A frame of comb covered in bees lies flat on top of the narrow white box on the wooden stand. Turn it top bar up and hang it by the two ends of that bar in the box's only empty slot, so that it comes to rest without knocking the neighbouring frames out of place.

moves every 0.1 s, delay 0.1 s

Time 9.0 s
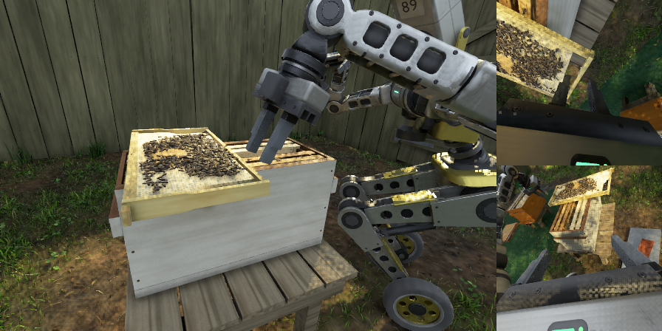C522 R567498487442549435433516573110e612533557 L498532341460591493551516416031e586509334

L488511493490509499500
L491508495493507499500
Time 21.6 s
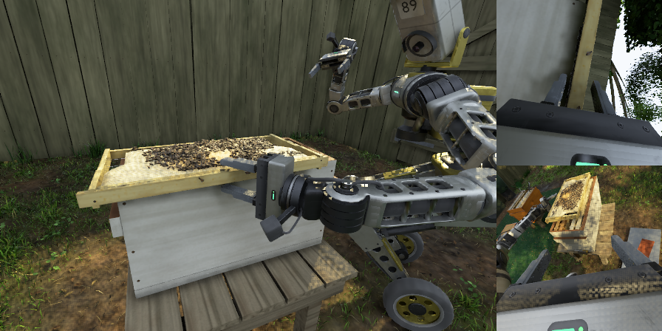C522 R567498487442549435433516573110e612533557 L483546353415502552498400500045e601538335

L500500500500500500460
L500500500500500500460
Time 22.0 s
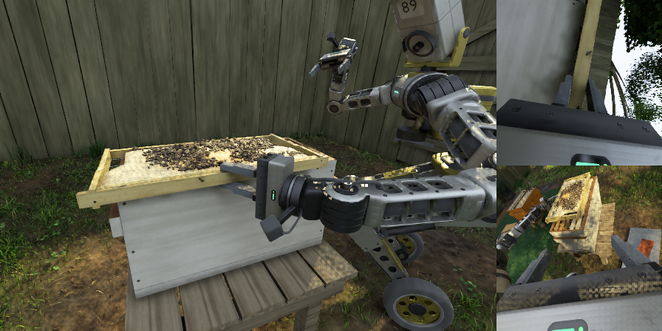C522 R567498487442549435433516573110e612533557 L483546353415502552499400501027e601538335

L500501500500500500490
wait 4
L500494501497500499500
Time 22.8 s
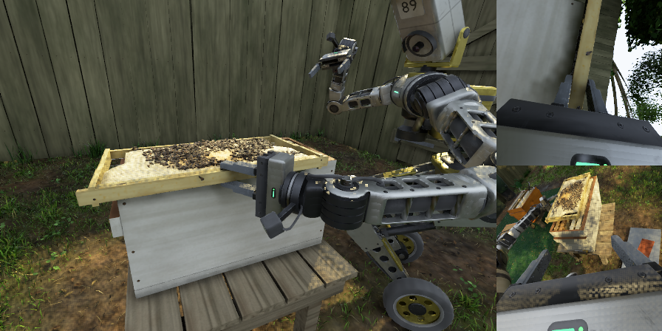C522 R567498487442549435433516573110e612533557 L483545354415504552498400504027e601537334

L498473505488500495500e499468491
L497470508486500494500e496466493
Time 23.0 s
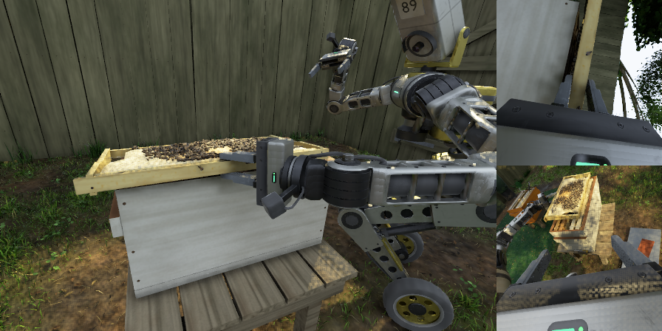C522 R567498487442549435433516573110e612533557 L482540354415512551494401513027e601531332

L496468510485500494500
L495468512485501494500
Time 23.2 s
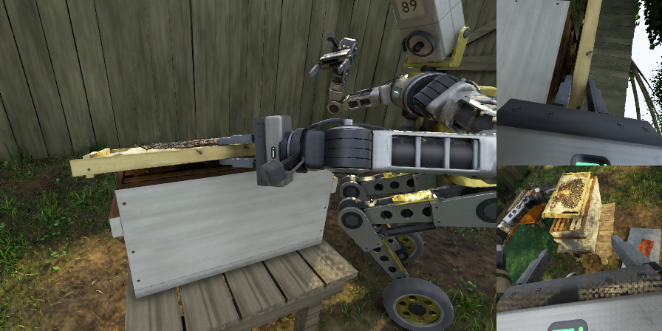C522 R567498487442549435433516573110e612533557 L482533356416522549489404524027e601524330

L494469514485501494500
L494470516485500494500
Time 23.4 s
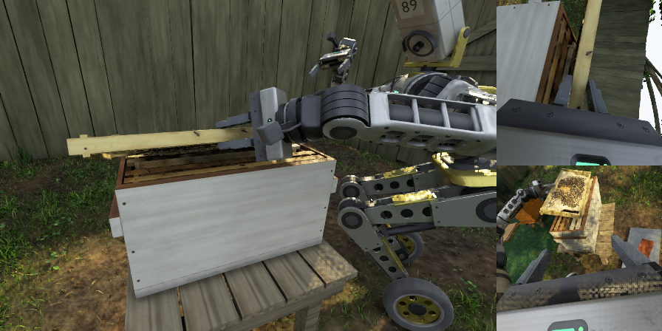C522 R567498487442549435433516573110e612533557 L481526359418532547484408536027e598517330

L494471516485500494500
L493472517485500494500
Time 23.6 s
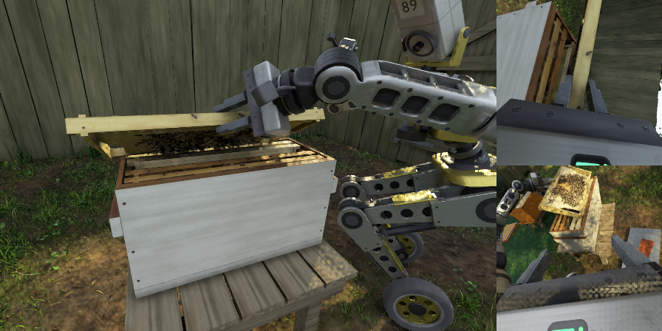C522 R567498487442549435433516573110e612533557 L479520362419542542479414547027e595514331

L492473518485500494500
L491474519485500494500
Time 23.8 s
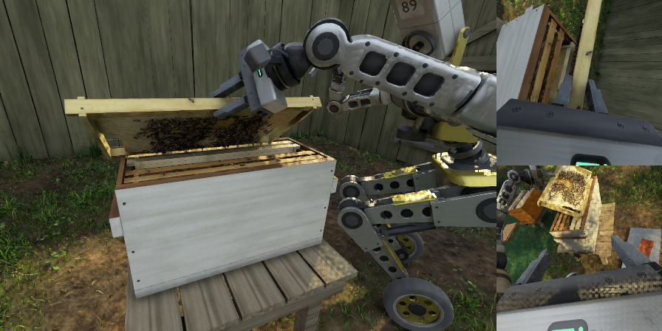C522 R567498487442549435433516573110e612533557 L477514366422551536475422557027e589511333

L491475520485500494500
L491476522485500494500
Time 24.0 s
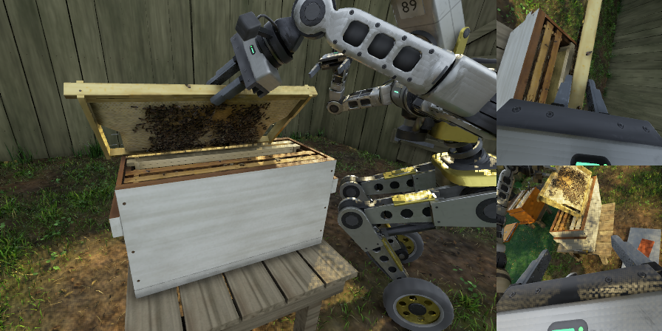C522 R567498487442549435433516573110e612533557 L475509371425559530471431566027e582507336

L490475524485500495500
L490473526485500495500e471471530
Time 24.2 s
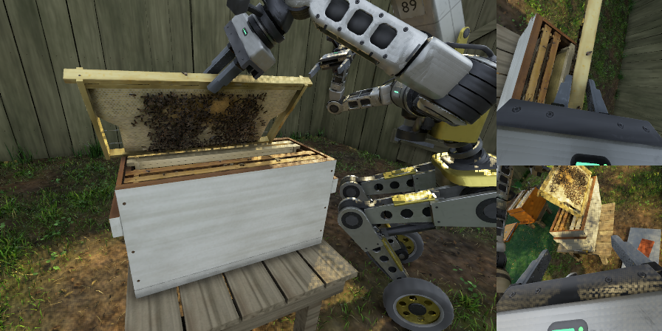C522 R567498487442549435433516573110e612533557 L473504376429567521467441574027e574503341

L490471527486501495500
L494470526486501496500
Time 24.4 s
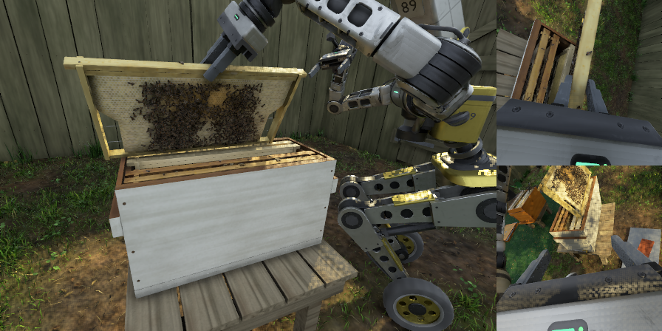C522 R567498487442549435433516573110e612533557 L471499381433573512464453581027e567497348

L499475523486501496500
L507481519485501495500
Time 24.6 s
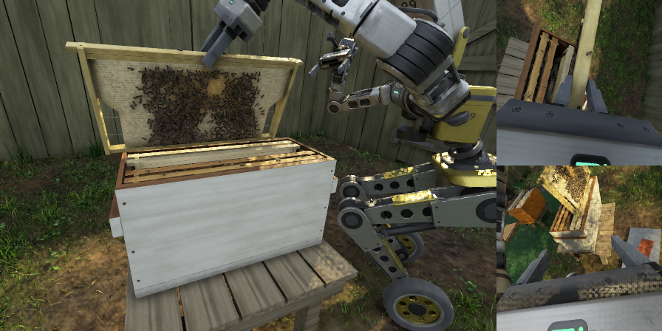C522 R567498487442549435433516573110e612533557 L470494386437577504462465586027e562490356

L515487515485501495500
L520493509486501496500
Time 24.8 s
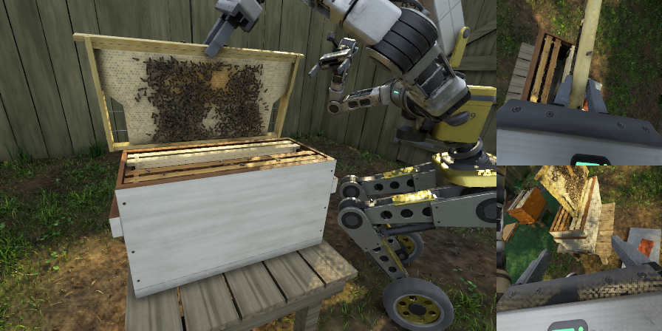C522 R567498487442549435433516573110e612533557 L472491390441580495461477589027e559485363

L523497506488501496500
L520500504490501496500
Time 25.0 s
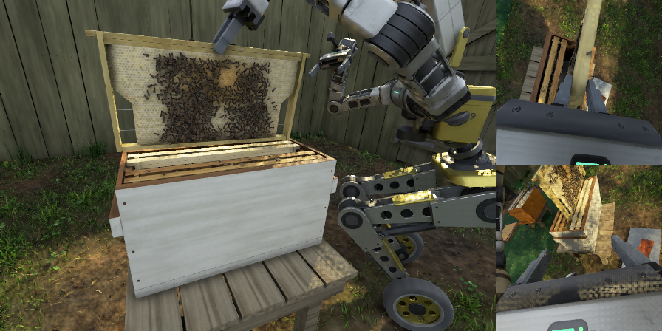C522 R567498487442549435433516573110e612533557 L476490392443581486461489592027e558483365

L515500503493501497500
L508499501497500499500
